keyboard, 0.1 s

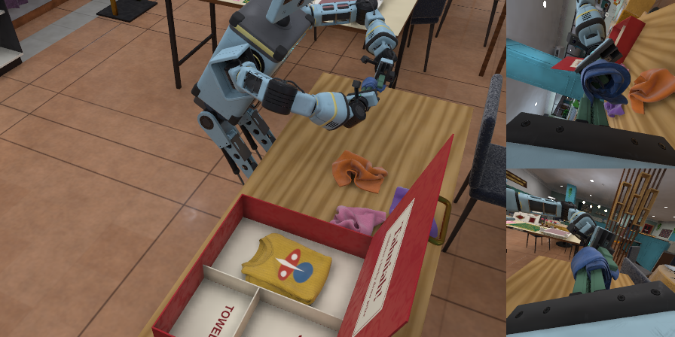R 440 989 1550, 45 0 89, 79 -47 -39, 4. L 477 989 1548, -30 2 -95, -14 99 6, 3. Base. Camera 2056, 0 67 74, 100 0 0

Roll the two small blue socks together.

R> a1 f1 j1 x4 L> f1 j1 z10
